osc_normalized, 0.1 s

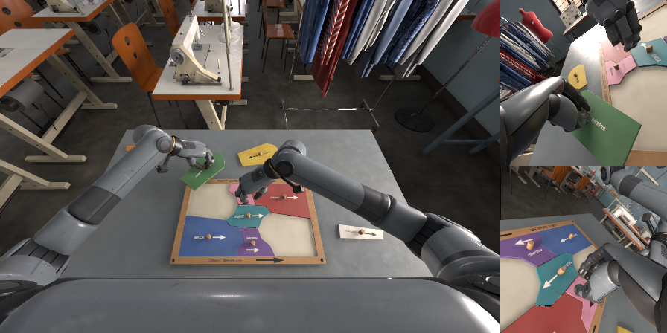R 393 -4 68, -1 7 -100, -25 97 7, 19, tips 17 30 123, 25 65 125, 6 65 125, -13 40 66. L 519 176 75, 2 -4 -100, -40 91 -5, 4, tips 17 -38 123, 24 -58 125, 6 -59 124, -14 -42 56. Base. Head 0 56. Camera 121 0 663, 56 0 -83, 0 -100 0

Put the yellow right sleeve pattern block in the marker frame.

[0.119, -0.015, -0.001, -0.008, 0.004, -0.303, 0.60, 0.000, 0.000, 0.000, 0.000, 0.000, 0.000, 0.000, 0.000, 0.000, 0.000, 0.000, 0.000, -0.129, -0.041, -0.001, -0.002, 0.001, -0.248, 1.00, 0.000, 0.006, 0.007, 0.000, -0.006, 0.007, 0.000, -0.006, 0.006, 0.000, 0.000, 0.000, 0.000, 0.000, 0.000, 0.000, 0.000]
